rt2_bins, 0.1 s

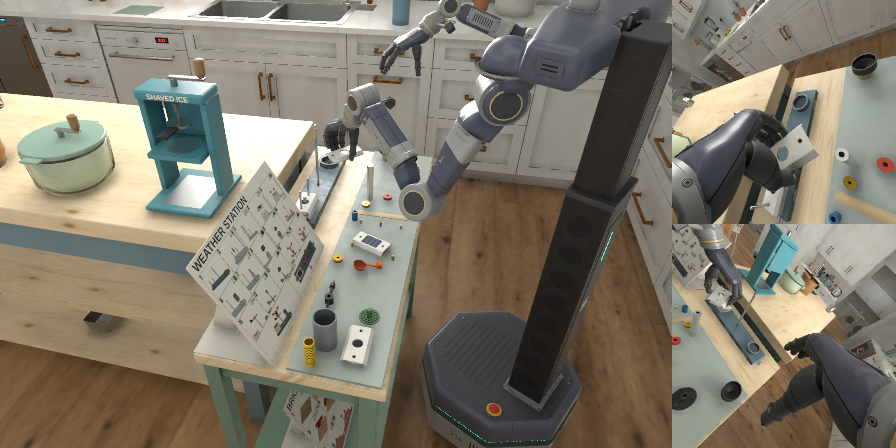R 584 -116 1118, 10 14 -99, 57 80 17, 96, tips 15 -12 123, 21 106 124, 4 106 125, -13 107 122, -28 104 102. L 529 212 983, 1 3 -100, -94 34 0, 53, tips 15 -13 124, 21 -80 125, 4 -81 125, -13 -77 122, -28 -77 109. Base. Camera -356 1167 1705, 56 -57 -61, -73 -69 -2

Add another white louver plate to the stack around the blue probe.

0 128 128 128 128 128 128 0 128 128 128 128 128 128 128 128 128 128 128 128 128 128 128 131 137 126 127 128 143 153 128 128 128 128 128 128 128 128 128 128 128 128 128 128 128 128 128 128
